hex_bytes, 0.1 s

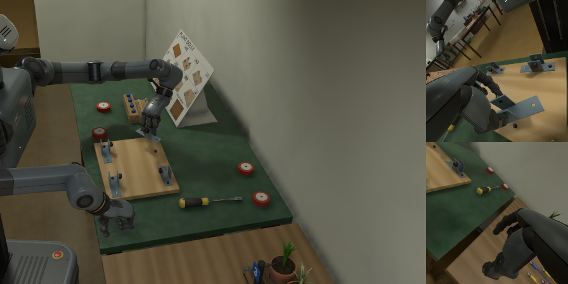R -175 1079 1041, 1 100 0, 86 0 51, 37, tips 17 9 123, 27 83 125, 6 44 75, -13 40 66. L -139 1091 1588, -2 100 -5, 45 5 89, 20, tips 16 -21 123, 26 -71 125, 6 -45 63, -14 -43 56. Base. Camera 2022, 5 58 81, 100 -9 0

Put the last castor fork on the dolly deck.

8008008008008008009B880080080080080080080080080080080080084C80387F80F81A970F20800800800800800800800800800800800800800800800
